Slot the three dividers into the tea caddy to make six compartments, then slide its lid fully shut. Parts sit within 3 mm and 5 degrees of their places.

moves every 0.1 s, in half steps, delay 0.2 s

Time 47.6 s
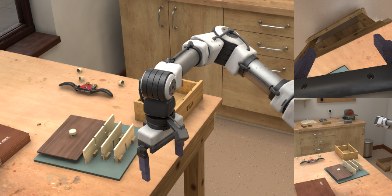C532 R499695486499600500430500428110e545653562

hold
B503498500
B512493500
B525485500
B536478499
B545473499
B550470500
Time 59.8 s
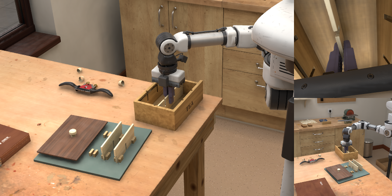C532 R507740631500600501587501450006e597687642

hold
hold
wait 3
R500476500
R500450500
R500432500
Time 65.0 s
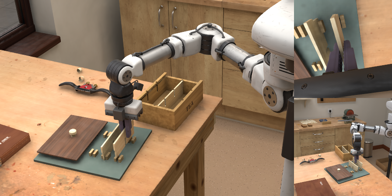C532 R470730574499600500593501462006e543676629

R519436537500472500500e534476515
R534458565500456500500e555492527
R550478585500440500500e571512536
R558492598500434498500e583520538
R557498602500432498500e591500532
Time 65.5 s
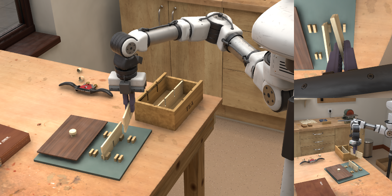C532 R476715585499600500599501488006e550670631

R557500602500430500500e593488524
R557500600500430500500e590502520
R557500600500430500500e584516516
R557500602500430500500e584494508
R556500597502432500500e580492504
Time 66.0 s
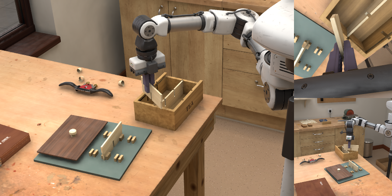C532 R492714612500600500586500550006e574672640

R554500591502440500500e566504502
R544506579500460500500e552514501
R534512565500480500500e538516501
R523518541e524516501
R513520522e514512500
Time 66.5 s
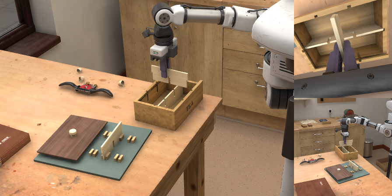C532 R506715638499600500551500586006e596675641

R506514508e506506500
Re500502500
hold
hold
hold
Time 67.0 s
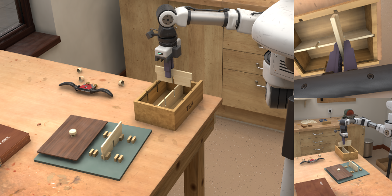C532 R508718641500600500550500587006e598676641

hold
R498506500
R498512498
R498518498
R498520498
R500518500
R500514500
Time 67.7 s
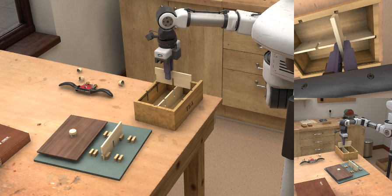C532 R508721641500600500550500586006e598678641

hold
R500502500
hold
hold
R502510500e500500500
R502520500e504506500
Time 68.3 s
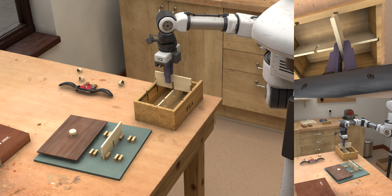C532 R508724641500600500550500586006e598680641

R500524500e504510500
R500524500e504510500
R500520500
R500518500
R500516500
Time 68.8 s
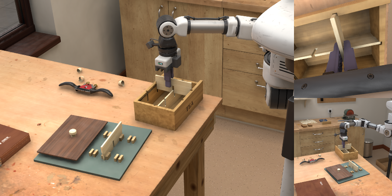C532 R508729641500600500550500586006e598682641

R500512500
R498508500
R498506500
R500506500
R500510500
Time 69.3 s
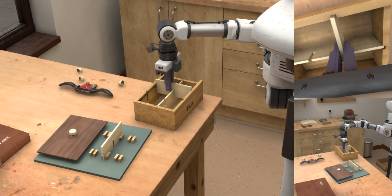C532 R508732641500600500550500587006e598683642

R500514500
R500518498
R500522498
R500522498
R500516500
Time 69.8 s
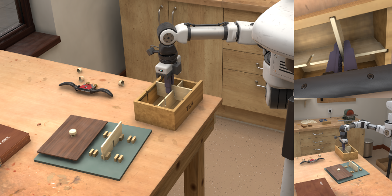C532 R508735641500600501550500586006e598685642

R500512500
hold
hold
R498502500500500500522
hold
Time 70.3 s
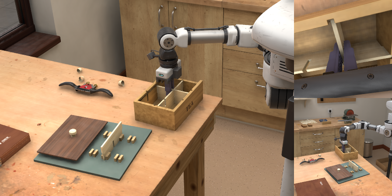C532 R508739641500600500550500586006e599687642

hold
R500502500
hold
hold
hold
hold
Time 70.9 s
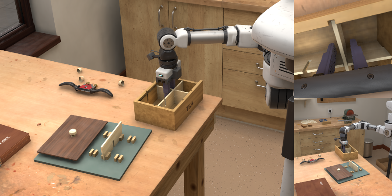C532 R508740641500600500550500586028e599688642

R500472500
R500444500
R498424498500502500500e492456500
R492420492498508500500e490446498
R475432469500526500500
R455454445500546498500
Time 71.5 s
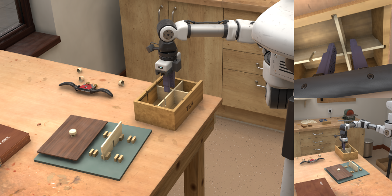C532 R508729641500600500551500586028e598682642

R438476422500560498500
R428494410500566500500e422478496
R424502406500570500500e414474490
R424502404500570500500e408476484
R424502404500570500500e405482478
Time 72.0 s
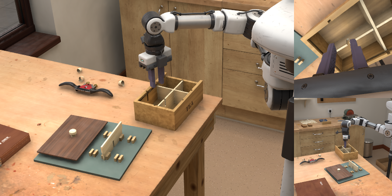C532 R495718624500600500582500557028e583673641

R422502404500572500500e405482472
R424504406500570500500e407482466
R428504410500566502500e411486462
R438502422500556502500e425488462
R450502437500542500500e437492464
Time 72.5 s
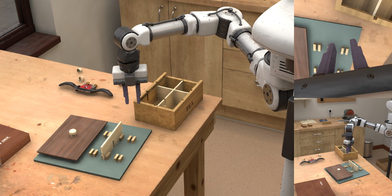C532 R472719596500600500599500488028e552667632

R463502453500524500500e455496473
R475502469
R486500486500502502500
hold
hold
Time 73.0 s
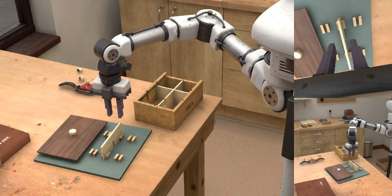C532 R461720582500600500593500462028e541665625

hold
R498516492
R494536486
R494554486
R494562488e488526498
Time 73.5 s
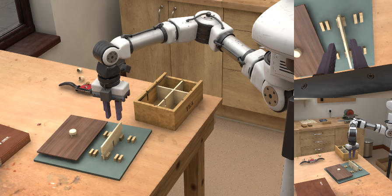C532 R460723580499600500593501462028e540668625

R496560492e492526500
R498552496e496524502
R500538498e498518502
R500526498e500514502
R502514500e502506502
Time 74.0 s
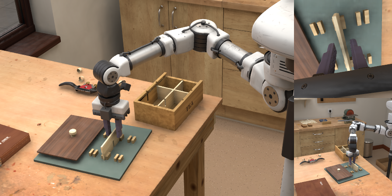C532 R459738579499600500593501462028e538674625

hold
hold
hold
R498500500498500500472
hold
R500500500500500500500
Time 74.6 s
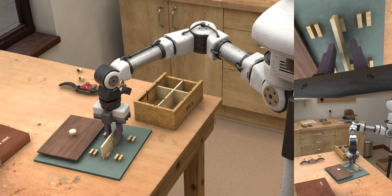C532 R460740579499600500593501462028e538675625

hold
hold
hold
hold
hold
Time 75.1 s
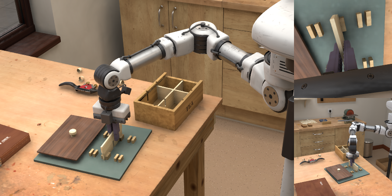C532 R460740579499600500593501462006e538675625

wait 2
R500474500
R500446500
R500422502500498500500e502460494
R502412504500492500500e506454494
R514418516500474500500e520464505
R527436533500454500500e536478517
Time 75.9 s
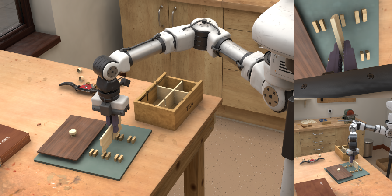C532 R460727579499600500593501464006e539668624

R545460555500438500500e553496531
R560480574500430500500e571508542
R568494580500426498500e579514542
R568498580500426498500e581518538
R568500580500424500500e583522534
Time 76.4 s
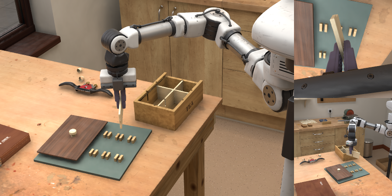C532 R471714592499600499599501514006e555667633

R568500582500424500500e585524530
R568500582500426500500e583524524
R564500578500430500500e580522518
R558504568500448500500e570518512
R547510555500470498500e554516507
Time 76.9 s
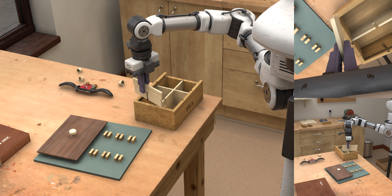C532 R490714614499600499567501575006e577673640

R531518537500486498500e538516505
R517522520e520514503
R506514508e508504500
Re502500500
hold
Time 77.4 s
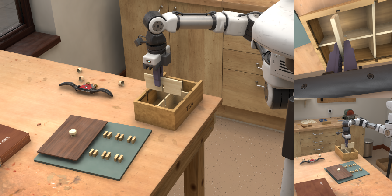C532 R499718625500600499550500587006e586677641

R500500498
hold
R500506500
R500512498
R500518498
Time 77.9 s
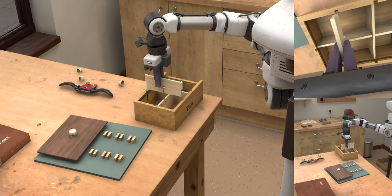C532 R499718625500600500550500587006e586677641

R500520500
R500518500
R500514500
hold
hold
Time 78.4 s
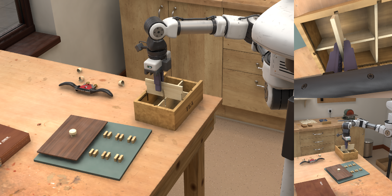C532 R499723625500600500550500587006e587680642

R500500500
hold
R500502500
R500510500
R500520500
R500524502
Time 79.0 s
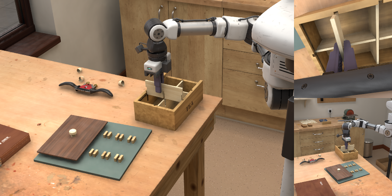C532 R499725625500600499550500587006e587680642

R500524502
R500522500e500506500
R498518498e500500500
R498512500e500502500
R500510500
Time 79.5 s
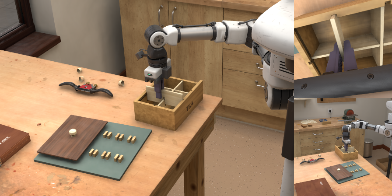C532 R499731625500600499550500587006e587683642

R500508500
R498506500
R498508500
R498514500
R500522500500500500500
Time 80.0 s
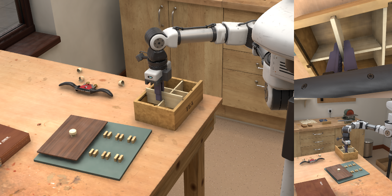C532 R499732625500600500550500587006e587684642

R500530500
R498532500
R498520500
R500514498
R500512498
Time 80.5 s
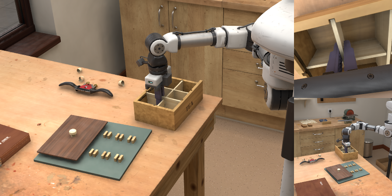C532 R499738625500600500550500587006e587686642

R498508500
hold
hold
R498502500500500502522
hold
hold
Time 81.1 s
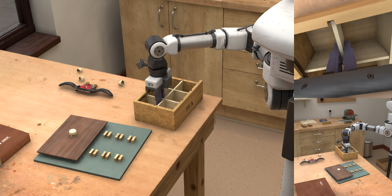C532 R499740625501600499550500586006e587688642

hold
hold
hold
hold
hold
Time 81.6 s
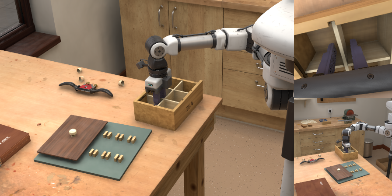C532 R499740625500600499550500587028e587688642

R500476500500500500520
R500450500
R500430500e496458500
R494422498500504498500e486452498
R476432489498518494500e462456495
R453452477494532492500e436472492
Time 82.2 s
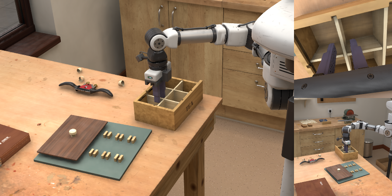C532 R499730625500600499550501587028e587683642

R427472466488546488500e408476486
R409492456486556486500e389488477
R399502449484562486500e389502471
R395506449482562488500e395506465
R393508449480562491500e403510461
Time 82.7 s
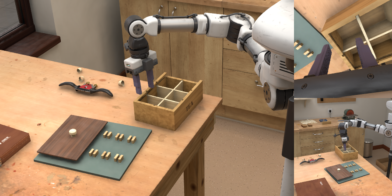C532 R484719618507599490576501565048e567675639

R393506449480562493500e413514460
R391506451480564495500e425518460
R391506451480564499500e435518462
R393508453482560502500e441518460
R397506457482556504500e449518463
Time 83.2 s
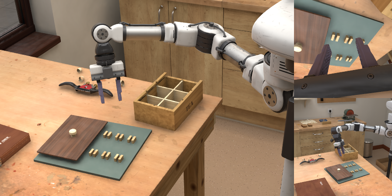C532 R451720603502594466600500505048e538679626

R411506464486546506500e459516469
R427504472490534506500e471508473
R448502481494520504500
R466502487
R482502494
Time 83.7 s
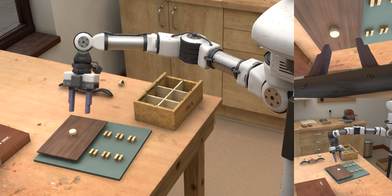C532 R429721593484589456594500465048e528682618

hold
hold
hold
R496524492
R494550484500500502500
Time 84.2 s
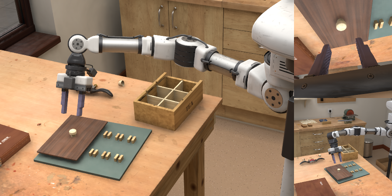C532 R424721591482588456593500462048e525682615

R494564482
R496566486e498528500
R496554490
R498538496
R500520500
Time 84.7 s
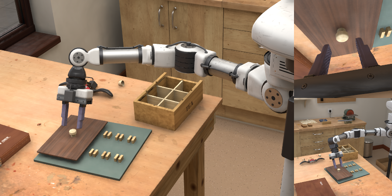C532 R423733588481588456593501462048e524689615

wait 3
R500500500500500500460
R500500500500500500460
R500500500500500500460
hold
hold
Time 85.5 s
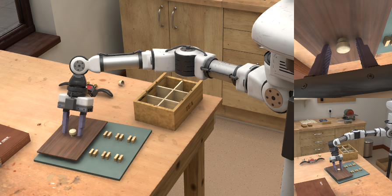C532 R423739588481588456593501462048e524691614

R500500500500500500468
hold
hold
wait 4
R500474500
R502444502
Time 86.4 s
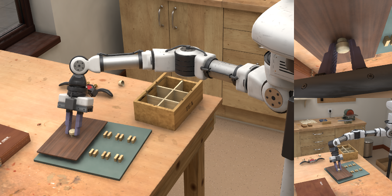C532 R423739588481588456593501462024e524691614

R506418506
R516408514e510450510
R537428533e535458531
R559456552
R576480568
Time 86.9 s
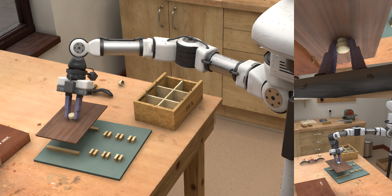C532 R427720591481588456593501462024e528681618

R588492576500502500500e584504562
R592498580500504500500e593504558
R594498580e593508550
R594498580498502500500e593504542
R594500580500504498500e591504536
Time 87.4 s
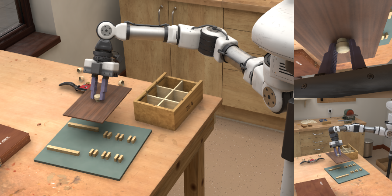C532 R448717609480588457592501460024e546682631

R594502580500504498500e587510528
R592498578500504500500e587502522
R592502580500504500500e584508518
R592496580500504498500e578504510
R592498578498504498500e578504506
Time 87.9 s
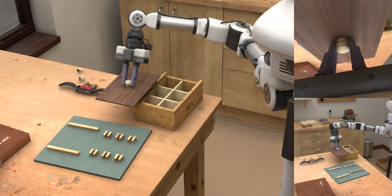C532 R476717633479588458590501457024e576684641

R594502580500504500500e574506504
R592498580500504500500e570500500
R592500578500504498500e560502498
R592498580500504498500e554502495
R592500580500504500500e548502495
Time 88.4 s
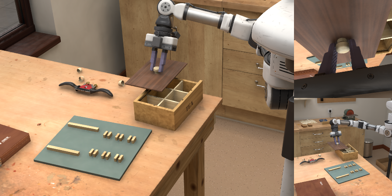C532 R502717655477588458588501453024e595685642

R592502580500504500500e542496495
R592500580e536492493
R592500578e526490495
R590502576e518494494
R578508568e506498498
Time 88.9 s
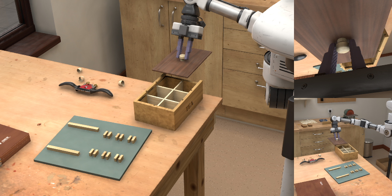C532 R527718677476588459587501451024e606684640

R565522556500502498500e500504500
R535540531e502514500
R512550506e508524498
R494536488e510522498
R487512480e512512496
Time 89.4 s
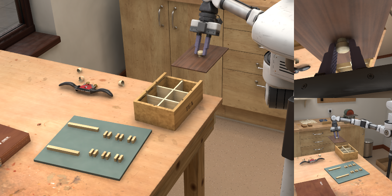C532 R541725689476588459587500450024e607687640

R488500484e508500498
hold
hold
R500498500
R498498498
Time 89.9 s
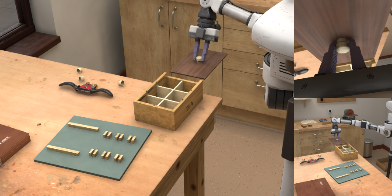C532 R539727686476588459587500450024e609688640

R492496490
R486496482
R487496478
R489498478
R490498482
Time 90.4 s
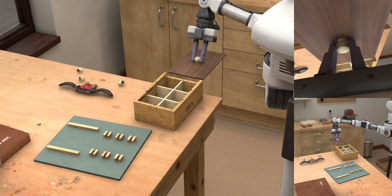C532 R537726683476588459587500450024e610689640

R490500486
R492500488
R492498488
R490498484
R490498484
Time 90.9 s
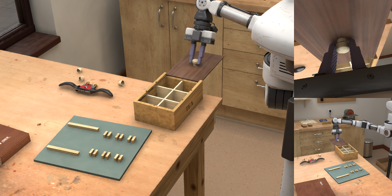C532 R534726679476588459587500450024e611690639

R494498490
hold
hold
hold
R490500484e508498496
R479502463e510502496
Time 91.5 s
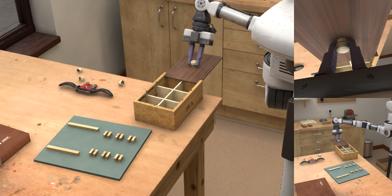C532 R533726676476588459587500450024e612690639

R469502445e510508496
R462502435e506508498
R460500429e504510498
R458498427e500504500
R458498427e498506500
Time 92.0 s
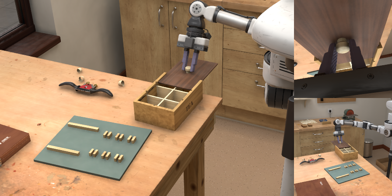C532 R525727661477588459587500450024e614692638

R458498429e492506502
R458498429e492502502
R458498429e486502504
R462498435e486500504
R467498443e486498504
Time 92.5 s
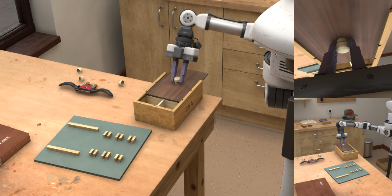C532 R513727642477588459587500450024e612692639

R475498457
R483498470
R488500482500500502500
R492500488
R496498494
